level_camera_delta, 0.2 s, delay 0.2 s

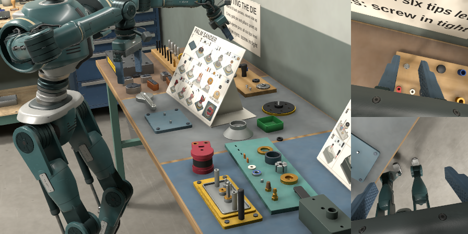R -181 569 1725, 0 100 0, -41 0 -91, 110. L 208 694 2571, 48 87 15, 29 1 -96, 32. Base. Camera 832, -2 39 92, 100 6 0

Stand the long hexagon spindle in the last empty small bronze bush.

R500500500 L499546501500500500500 B500500500
